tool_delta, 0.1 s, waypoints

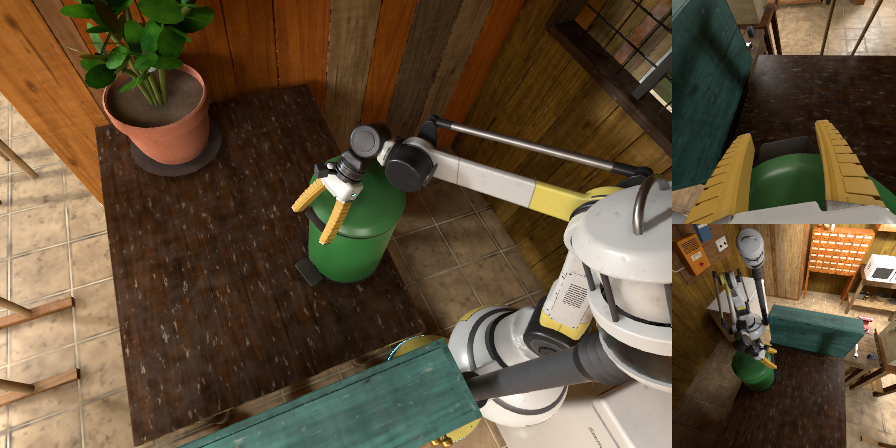R -2 810 437, -46 81 -36, -62 0 79, 88. Camera 1157, 7 88 48, 100 -7 0

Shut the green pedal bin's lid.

R500502498500502500522
